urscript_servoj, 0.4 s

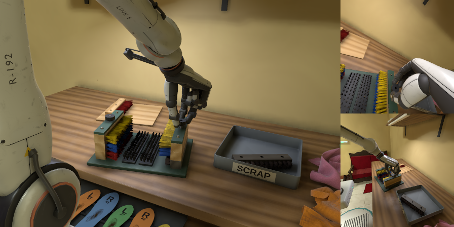R joints 4 -7 128 -24 24 18, 573 -42 135, 4 -1 -100, 97 -25 4, 21, tips 21 45 176, 34 87 178, 9 88 177, -14 60 80, -31 59 72. Torso joints 461. Base. Camera -147 -295 461, 86 35 -38, 39 -92 4
servoj([0.0769, -0.1219, 2.2308, -0.4136, 0.4264, 0.3205])
rq_move(215)
set_thumb([0.021, 0.045, 0.176])
set_index([0.034, 0.087, 0.178])
set_middle([0.009, 0.088, 0.177])
set_ring([-0.014, 0.060, 0.080])
set_little([-0.031, 0.059, 0.072])
set_torso([0.461])
set_base([0.000, 0.000, 0.0000])

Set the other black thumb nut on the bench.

servoj([0.0379, -0.0902, 2.1376, -0.4473, 0.5063, 0.3339])
rq_move(243)
set_thumb([0.023, 0.058, 0.172])
set_index([0.032, 0.078, 0.175])
set_middle([0.009, 0.082, 0.175])
set_ring([-0.014, 0.061, 0.080])
set_little([-0.030, 0.059, 0.072])
